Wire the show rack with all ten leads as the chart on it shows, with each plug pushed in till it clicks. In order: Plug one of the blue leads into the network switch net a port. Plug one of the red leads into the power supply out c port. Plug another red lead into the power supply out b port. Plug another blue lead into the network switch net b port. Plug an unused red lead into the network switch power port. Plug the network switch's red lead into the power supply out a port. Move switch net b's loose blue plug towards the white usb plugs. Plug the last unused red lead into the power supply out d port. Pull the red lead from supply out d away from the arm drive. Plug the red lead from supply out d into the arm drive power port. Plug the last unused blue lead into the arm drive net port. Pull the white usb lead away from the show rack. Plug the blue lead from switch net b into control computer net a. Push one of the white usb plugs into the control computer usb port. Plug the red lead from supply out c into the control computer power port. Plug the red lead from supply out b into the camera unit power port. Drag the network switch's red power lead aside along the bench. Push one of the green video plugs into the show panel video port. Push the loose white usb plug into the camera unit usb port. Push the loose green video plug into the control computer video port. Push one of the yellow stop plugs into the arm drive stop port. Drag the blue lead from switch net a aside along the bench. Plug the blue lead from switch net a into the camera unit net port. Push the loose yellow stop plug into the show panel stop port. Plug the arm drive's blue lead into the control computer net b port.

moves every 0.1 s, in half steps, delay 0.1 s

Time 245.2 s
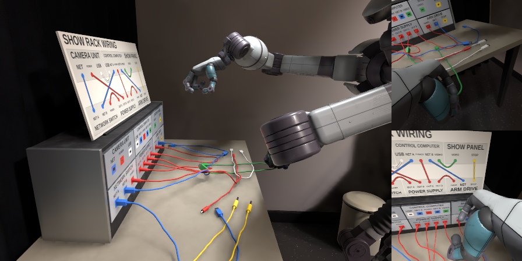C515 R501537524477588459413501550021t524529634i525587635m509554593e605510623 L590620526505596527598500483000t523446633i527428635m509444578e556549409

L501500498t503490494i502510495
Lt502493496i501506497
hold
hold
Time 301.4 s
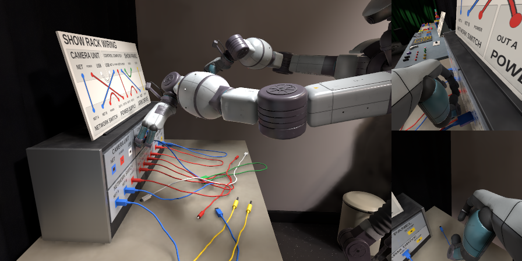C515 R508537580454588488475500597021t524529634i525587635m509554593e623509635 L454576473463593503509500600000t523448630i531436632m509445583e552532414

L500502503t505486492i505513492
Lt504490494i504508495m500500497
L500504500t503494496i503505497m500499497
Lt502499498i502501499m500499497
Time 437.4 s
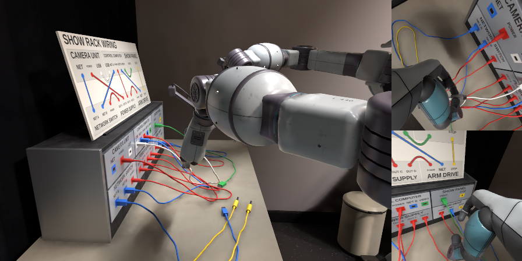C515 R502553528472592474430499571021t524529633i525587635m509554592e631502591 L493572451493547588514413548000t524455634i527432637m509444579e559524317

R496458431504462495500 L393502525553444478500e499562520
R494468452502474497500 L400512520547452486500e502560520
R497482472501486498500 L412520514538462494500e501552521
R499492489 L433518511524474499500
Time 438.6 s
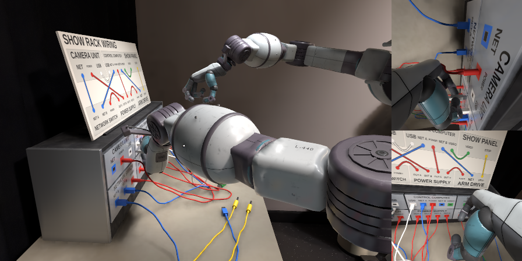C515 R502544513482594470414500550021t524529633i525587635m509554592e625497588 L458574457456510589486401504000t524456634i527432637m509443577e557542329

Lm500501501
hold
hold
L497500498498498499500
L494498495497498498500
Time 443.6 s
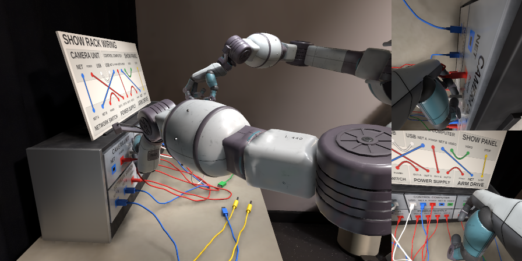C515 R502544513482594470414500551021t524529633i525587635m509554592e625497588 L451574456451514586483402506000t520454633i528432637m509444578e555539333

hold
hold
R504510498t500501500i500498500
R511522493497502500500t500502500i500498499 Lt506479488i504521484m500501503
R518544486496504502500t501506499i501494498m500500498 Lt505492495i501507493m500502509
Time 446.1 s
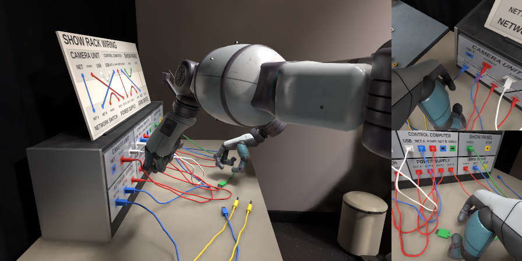C515 R530609495471588463423500563019t524531633i526586635m509554593e625523589 L480571426500583556564457564021t524471633i525413635m509446592e559511317

L540494450477548545500
L536496457485542542500
L529498467491534534500e549504435
L520500475495522522500
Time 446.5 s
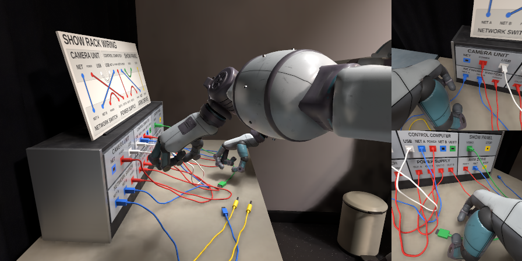C515 R530609495470588463423500563019t524531633i526586635m509554593e625523589 L487569416488589544591491541021t524471633i525413635m509446592e569511301

L512500482498512512500
L505502491501506506500
hold
L500500500
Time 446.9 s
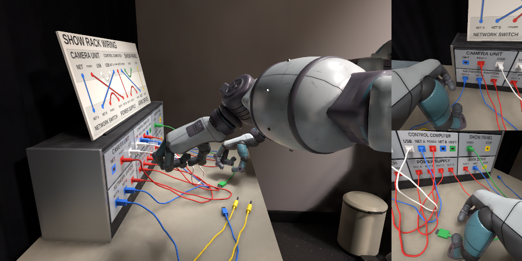C515 R530609495470588463423500563019t524531633i526586635m509554593e625523589 L490570413484588544594500533021t524471633i525413635m509446592e575511294

hold
R498500499
R497504495
R490510490502500497500
R482520481508498493500
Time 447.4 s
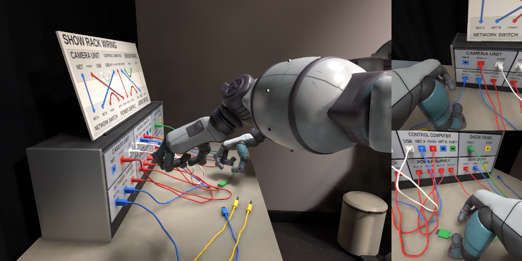C515 R529609495470588463423500563019t524531633i526586635m509554593e625524588 L490569413485588544594500533021t524471633i525413635m509446592e575511294

R477528471512496492500
R478536473509498495500
R483540479505500497500e459514475
R493536489e474514482
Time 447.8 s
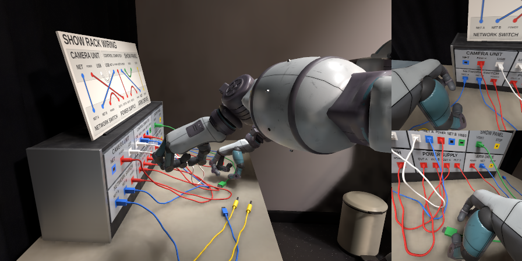C515 R525615490475592469422500562019t524531633i526586635m509554593e615526583 L489570413485588544594500533021t524471633i525413635m509446592e575511294

R498526496e487512490
R500516500e497508498
R499508502e500502500
Ri499500500
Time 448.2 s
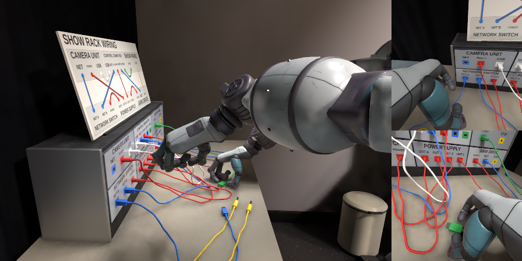C515 R524620489476592469422500562019t524531633i526586635m509554593e611528581 L490569413485588544594500533021t524471633i525413635m509446592e575511294

hold
Rt500503501i500497501
Rt499504501i500496501
R500508500i500496501
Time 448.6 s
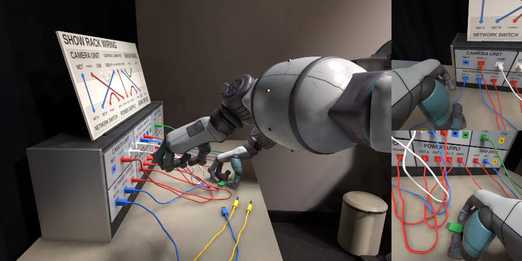C515 R524620489476592469422500562017t525531633i526584635m509554593e611528581 L490569413485588544594500533021t524471633i525413635m509446592e575511294

Rt499504500i500495500
Ri500495500
Ri500495500
Rt499502501i500496501
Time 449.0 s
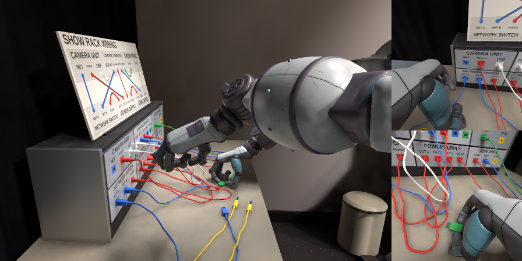C515 R524620488476592469422500562010t525535633i526578635m509554593e611528581 L490569413485588544594500533021t524471633i525413635m509446592e575511294

Rt499503501i500496501
Rt499503501i500495501
Rt500503499i501496498m500500499
Rt501513494i503487492m500500497
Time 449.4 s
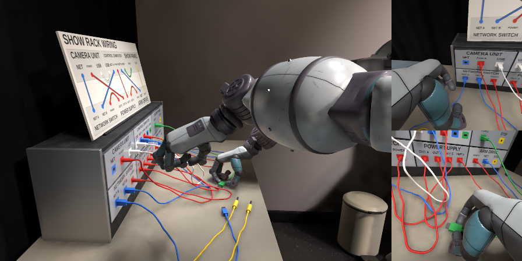C515 R524620488476592469422500562007t525536633i527574636m509554593e611528581 L490569413485588544594500533021t524471633i525413635m509446592e575511294

Rt502523488i505479486m500499496
Rt502525488i504478486m500499496
Rt502526488i505476486m500500496
Ri505476485m500500496
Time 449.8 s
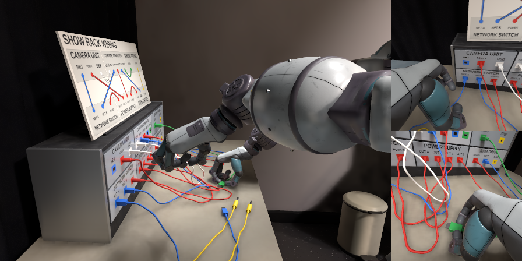C515 R524621488476592469422500562005t525538632i527574635m509553589e611528580 L490569413485588544594500533021t524471633i525413635m509446592e575511294

Rm500500496
Rm500500496
hold
R500506503m500500496
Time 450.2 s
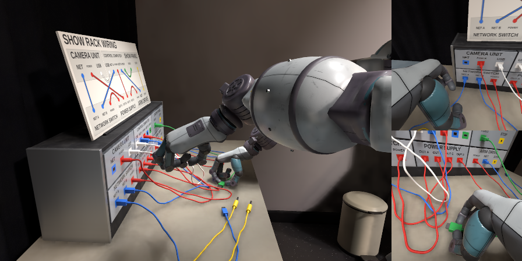C515 R524620488476592470422500562005t525538632i527574635m509554584e611528580 L490569413485588544594500533021t524471633i525413635m509446592e575511294

R500504503
R499496502
R499484502m500501498
R498458503t503523489i505476485
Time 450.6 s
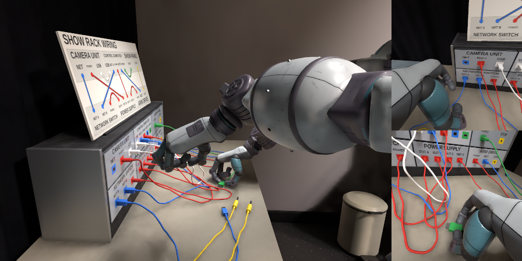C515 R524620489476592470422500562004t525539632i527574636m509553580e611528581 L490569413485588544594500533021t524471633i525413635m509446592e575511294

R492430507t502519491i504479487m500501498e513466513
R479412517t502515493i503483490m500501497e514452514
R458408530t501512495i503486492e514450511
R440412544m500502499e516452512
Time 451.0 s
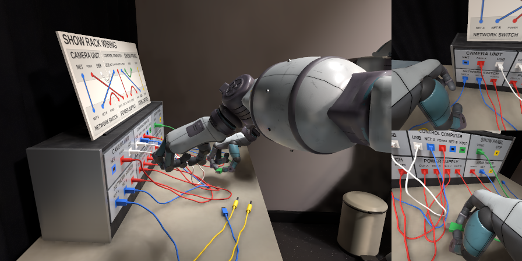C515 R521604491476592469422500562005t525539632i527574636m509555577e614522583 L490569413485588544594500533021t524471633i525413635m509446592e575511294

R428422552500504500500t501510496i502487493e506460505
R424430557500520500500m500501501e486468492
R422432556500542500500e463472479
R422434553500560500500t502512495i503486492m500499501e440474463
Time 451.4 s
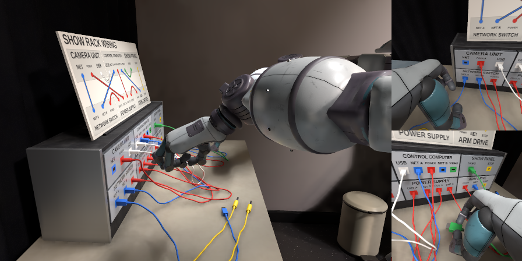C515 R505588503473592472429501570006t525539632i527574636m509557577e615513584 L490569413485588544594500533021t524471633i525413635m509446592e575511294

R421434552503568500500t502515494i503484490e428474453
R416440548503570500500t502518493i504482489e416476439
R407454546503570500500t502520491i504479487e408486427
R403472538503566500500t503523489i505477485e403488413
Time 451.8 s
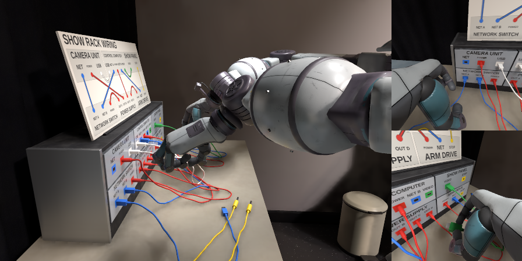C515 R487574515463592487470501595006t525539632i527574636m509556578e601508574 L490569413484588544594500533021t524471633i525413635m509446592e575512294

R410500526503558500500t503525487i505475483
R422508515502544501500i504475483
R444526506503526500500
R459518503
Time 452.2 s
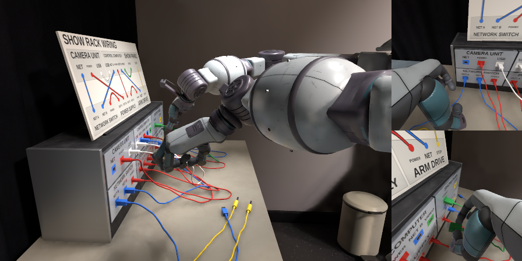C515 R470574521462592501507501600006t524539632i527574636m509556578e583508557 L489570412485588544594500533021t524471633i525413635m509446592e575511294

R475514503
R488510503
R492504501t504523489i505476484
R496502499t504520491i504479487m500501499e497496498
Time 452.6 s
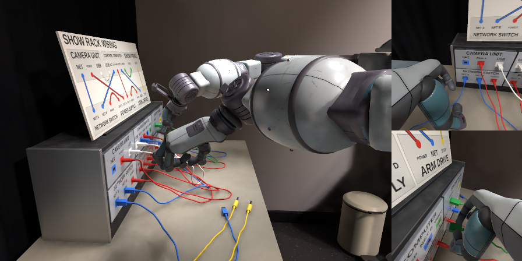C515 R464577522461592503509500600006t524539633i527574636m509556578e578510552 L490569413485588544594500533021t524471633i525413635m509446592e575511294

Rt503516493i503483489m500501498e497494498
Rt502512495i503486492 L500500500
Rt502511496i503487493
Rm500500501
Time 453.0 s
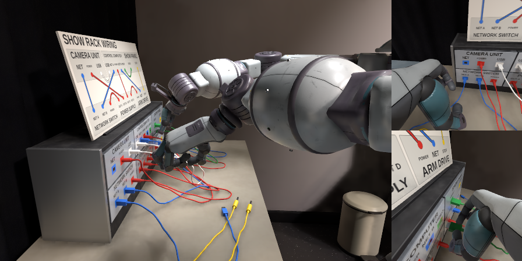C515 R464576522461592503509500600007t525538633i527574636m509557576e578509551 L489569413485588544594500533021t524471633i525413635m509446592e575511294

R500502500
hold
hold
R496498499501502498500
R493496499
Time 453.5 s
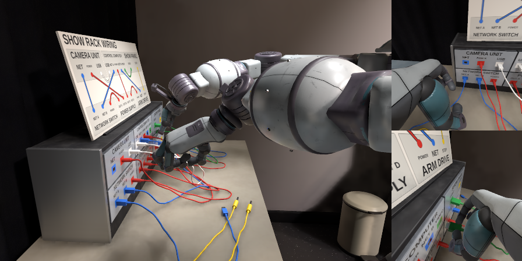C515 R464577522461592504509500600007t525538633i528574636m509557577e578510551 L490569413485588544594500533021t524471633i525413635m509446592e575511294

R490496500503500500500
R489496501504500498500
R489496501
R490496500
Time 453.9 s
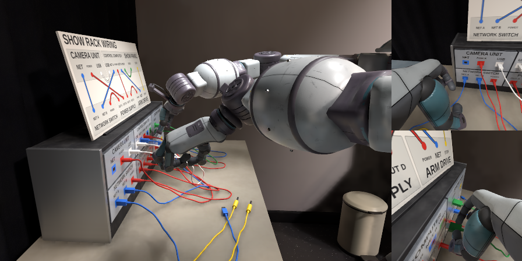C515 R462576522462592505509498600007t525538633i528574636m509557577e576509549 L490569413485588544594500533021t524471633i525413635m509446592e575511294

R492498501
R492500501
R492500501502500501500
R493500499
